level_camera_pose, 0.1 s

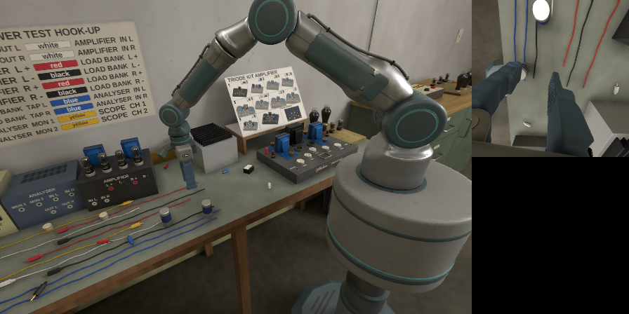R -204 469 709, 0 100 2, -38 -2 93, 50. Base. Camera 589, -3 49 87, 100 7 0
R449617427500600502462498593050 B500500500

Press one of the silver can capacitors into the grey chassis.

R438619419499600502465498594050
